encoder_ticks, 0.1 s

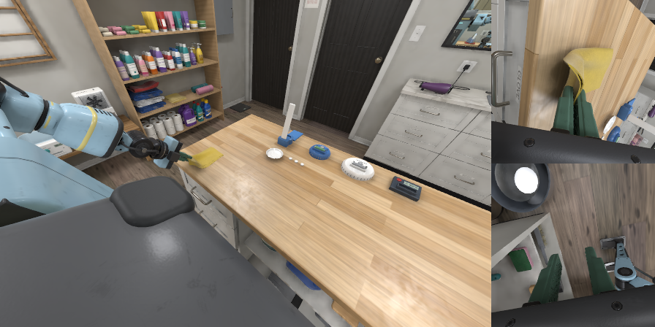R joints -22 125 -24 128 51 -20 -17, 241 -459 799, 0 -1 -100, -100 0 0, 31. L joints 37 109 -61 107 -84 -1 93, 398 605 906, 69 0 -72, 72 0 69, 3. Torso joints 452. Base. Head 42 42. Camera 149 56 1374, 55 50 -67, 67 -74 0
1797,3471,1773,3507,2631,1817,1858,31,2471,3292,1350,3265,1095,2041,3108,3,452,0,0,2048,2526,2526

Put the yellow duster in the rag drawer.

1802,3474,1770,3508,2632,1819,1858,31,2517,3283,1412,3250,1128,2248,3086,0,451,0,0,2048,2526,2526
